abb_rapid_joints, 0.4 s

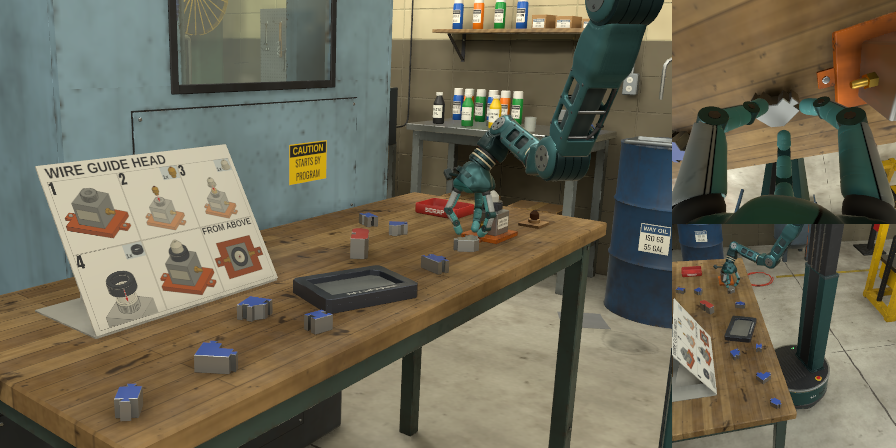R joints 54 22 80 40 -96 104, 391 -303 49, -1 2 -100, -87 -49 0, 44, tips 0 -30 152, 26 15 153, -26 15 152. Torso joints 776. Base. Camera -19 1382 460, 40 -89 -23, -91 -42 2
MoveAbsJ [53.7,22.0,80.5,40.3,-95.9,104.0], vmax, fine, tool0;
g_MoveTo 43.7;
Set_thumb [0.0,-30.0,152.3];
Set_index [26.0,15.0,152.6];
Set_middle [-26.4,15.2,152.3];
Set_torso [776.2];
Set_base [0.0,0.0,0.0];

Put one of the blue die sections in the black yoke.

MoveAbsJ [54.2,30.1,66.7,40.9,-105.7,84.6], vmax, fine, tool0;
g_MoveTo 44.1;
Set_thumb [0.0,-29.8,152.2];
Set_index [26.4,14.9,151.8];
Set_middle [-26.4,14.9,152.3];
